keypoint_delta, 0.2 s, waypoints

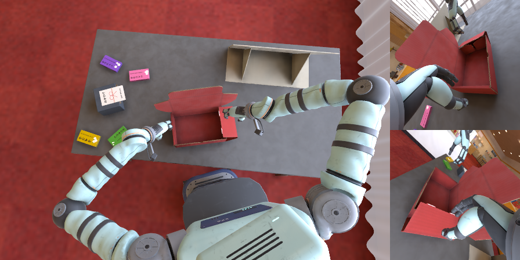R 147 954 256, 0 100 0, -95 0 30, 41, tips 13 12 105, 18 65 106, 3 66 106. L -143 944 189, 0 100 0, -67 0 -74, 44, tips 13 -12 105, 18 -68 106, 3 -68 106. Base. Camera 1886, -2 98 21, 100 2 0

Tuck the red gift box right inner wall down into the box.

R483518503493500515502499484t500503500i500495500m500494500 L510514516495501518504500482t500497500i500505500m500504500 B500500500
